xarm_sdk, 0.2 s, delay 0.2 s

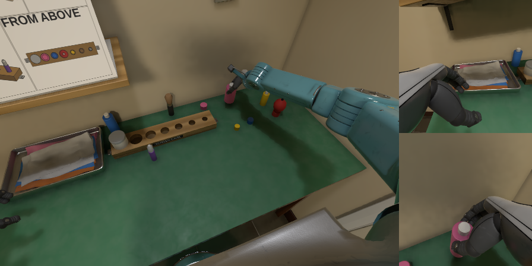R 686 -373 847, 38 36 -85, 67 -74 -1, 39, tips 15 19 124, 22 72 125, 4 74 125. L 408 354 908, 21 -45 -87, -91 -42 0, 54, tips 15 -12 124, 21 -81 126, 4 -82 125. Base. Head -20 53. Camera 135 -26 1365, 57 -21 -80, -34 -94 0
right.set_servo_cartesian([685.7, -373.4, 846.8, -179.1, -31.5, 41.4])
right.set_gripper_position(346)
right.move_thumb(14.7, 19.2, 124.3)
right.move_index(21.7, 72.5, 125.4)
right.move_middle(4.5, 74.1, 125.5)
left.set_servo_cartesian([407.8, 354.4, 907.5, 179.9, -30.0, -64.8])
left.set_gripper_position(481)
left.move_thumb(15.0, -12.1, 124.2)
left.move_index(20.9, -81.1, 125.7)
left.move_middle(3.9, -81.7, 125.3)
base.move(0.0, 0.0, 0.0)
head.move(-20.1, 52.7)

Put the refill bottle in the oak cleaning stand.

right.set_servo_cartesian([682.5, -370.3, 865.7, -178.4, -31.2, 41.3])
right.set_gripper_position(216)
right.move_thumb(16.1, 37.2, 120.9)
right.move_index(20.9, 60.9, 123.0)
right.move_middle(4.7, 67.3, 123.9)
left.set_servo_cartesian([407.7, 354.2, 907.2, 179.9, -30.0, -64.8])
left.set_gripper_position(480)
left.move_thumb(15.1, -11.8, 124.2)
left.move_index(20.8, -81.3, 125.8)
left.move_middle(4.0, -81.4, 125.3)
base.move(0.0, -0.1, 0.0)
